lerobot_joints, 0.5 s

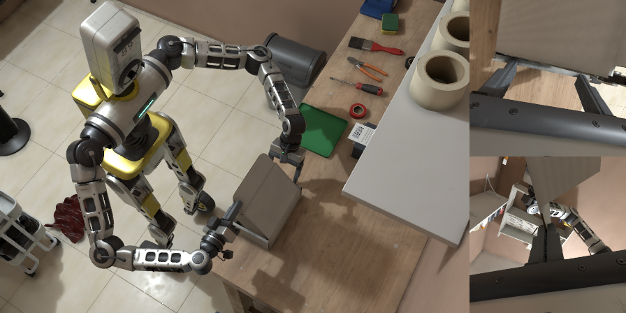R joints 42 41 -44 82 143 -65 55, 484 -89 208, 0 100 0, -76 0 -65, 2. L joints 72 36 -77 78 93 -74 -52, 521 128 83, 0 -38 -92, -100 0 0, 89. Torso joints 485. Base. Camera 901 -566 1560, -33 39 -86, 85 52 -9
{"right_j1.pos": 42.5, "right_j2.pos": 40.8, "right_j3.pos": -43.5, "right_j4.pos": 82.3, "right_j5.pos": 142.9, "right_j6.pos": -64.7, "right_j7.pos": 54.6, "right_grip.pos": 2, "left_j1.pos": 72.2, "left_j2.pos": 36.0, "left_j3.pos": -77.4, "left_j4.pos": 78.2, "left_j5.pos": 93.2, "left_j6.pos": -74.5, "left_j7.pos": -51.8, "left_grip.pos": 81, "t1.pos": 484.6, "forward.pos": 0.0, "left.pos": 0.0, "turn_left.pos": 0.0}

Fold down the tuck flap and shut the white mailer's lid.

{"right_j1.pos": 39.3, "right_j2.pos": 40.6, "right_j3.pos": -40.9, "right_j4.pos": 83.8, "right_j5.pos": 140.4, "right_j6.pos": -65.0, "right_j7.pos": 44.0, "right_grip.pos": 0, "left_j1.pos": 71.6, "left_j2.pos": 35.6, "left_j3.pos": -77.9, "left_j4.pos": 77.8, "left_j5.pos": 92.6, "left_j6.pos": -74.1, "left_j7.pos": -52.0, "left_grip.pos": 82, "t1.pos": 483.6, "forward.pos": 0.1, "left.pos": -0.1, "turn_left.pos": 0.0}
